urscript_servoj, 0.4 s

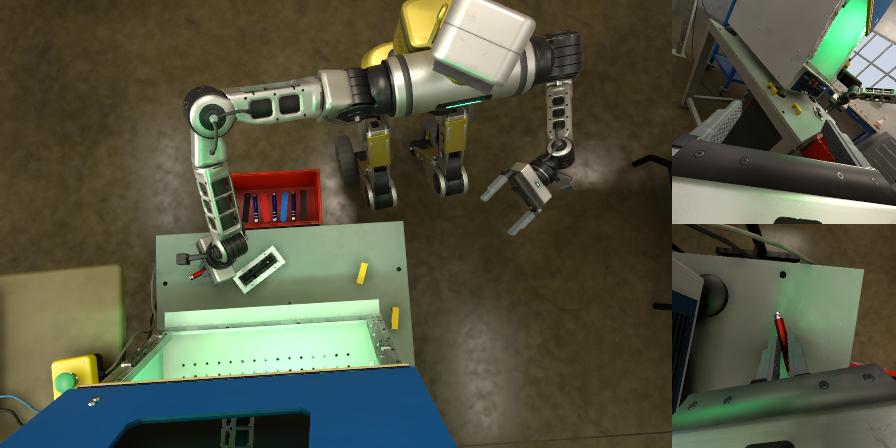R joints 0 110 -36 99 -111 51 98, 322 -642 44, 11 -49 -86, -97 -23 0, 12. L joints -24 29 -2 138 -94 40 -30, 336 90 114, 55 -84 -7, -75 -52 42, 110. Torso joints 302. Base. Camera 440 -352 1284, -13 4 -99, 20 98 1
servoj([0.0078, 1.9150, -0.6341, 1.7304, -1.9322, 0.8886, 1.7025]) # right
rq_move(227) # right
servoj([-0.4141, 0.4990, -0.0265, 2.4065, -1.6395, 0.7028, -0.5250]) # left
rq_move(0) # left
set_torso([0.302])
set_base([0.000, 0.000, 0.0000])

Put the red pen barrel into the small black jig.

servoj([0.0325, 1.9588, -0.5545, 1.9780, -2.0008, 0.9917, 1.8065]) # right
rq_move(255) # right
servoj([-0.4142, 0.4988, -0.0261, 2.4074, -1.6402, 0.7031, -0.5239]) # left
set_base([0.000, 0.000, -0.0001])
